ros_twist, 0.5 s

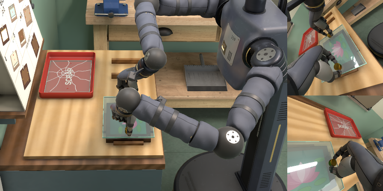R 507 55 69, 0 0 -100, 65 -76 0, 12, tips 14 27 124, 15 65 125, 7 44 64, -9 42 57, -22 41 52. L 533 230 69, 0 0 -100, 5 100 0, 12, tips 16 -27 124, 16 -65 125, 7 -44 64, -9 -40 57, -22 -40 51. Base. Camera 755 1415 1092, -18 -79 -59, -98 20 3

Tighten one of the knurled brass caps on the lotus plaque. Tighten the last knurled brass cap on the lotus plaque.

right_twist: {linear: {x: 0.000, y: 0.001, z: 0.000}, angular: {x: 0.01, y: -0.01, z: 1.98}}
right_gripper: {position: 0.015}
right_thumb: {thumb_x: 0.000, thumb_y: -0.003, thumb_z: 0.000}
right_index: {index_x: 0.000, index_y: 0.004, index_z: 0.000}
right_middle: {middle_x: 0.000, middle_y: 0.000, middle_z: 0.011}
right_ring: {ring_x: -0.002, ring_y: -0.002, ring_z: 0.008}
right_little: {little_x: 0.000, little_y: 0.000, little_z: 0.004}
left_twist: {linear: {x: -0.002, y: -0.003, z: -0.001}, angular: {x: 0.01, y: -0.01, z: 1.96}}
left_gripper: {position: 0.015}
left_thumb: {thumb_x: -0.002, thumb_y: 0.004, thumb_z: 0.000}
left_index: {index_x: 0.000, index_y: -0.002, index_z: 0.000}
left_middle: {middle_x: 0.000, middle_y: 0.000, middle_z: 0.012}
left_ring: {ring_x: 0.001, ring_y: 0.003, ring_z: 0.006}
left_little: {little_x: 0.001, little_y: 0.002, little_z: 0.006}
cmd_vel: {linear: {x: 0.000, y: 0.000}, angular: {z: 0.000}}
